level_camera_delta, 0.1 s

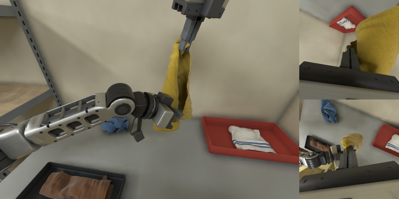R 94 55 366, -18 95 25, 89 5 45, 2. L 103 254 319, 81 48 34, -40 3 92, 2. Base. Head -6 32. Camera 512, 0 52 85, 100 0 0

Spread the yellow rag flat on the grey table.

R496504505499514503498 L493498495495495503498 B500500500
